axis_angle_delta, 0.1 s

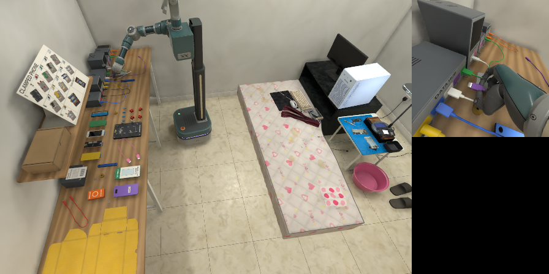R 655 -182 24, 40 -12 -91, -12 -99 7, 4, tips 19 33 106, 20 59 109, 7 45 62, -10 43 55, -22 42 50. Base. Camera 262 1647 1305, -15 -58 -80, -97 26 -1

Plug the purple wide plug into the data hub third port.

position: 0.1 0.0 0.0; rotation: 0.62 0.68 -0.39 0.7; gripper: 0.0; thumb: 0.1 0.8 -0.4; index: 0.1 -1.0 -0.6; middle: 0.0 0.0 0.1; ring: 0.0 0.0 0.0; little: 0.0 0.0 0.1
base: 0.0 0.0 0.0
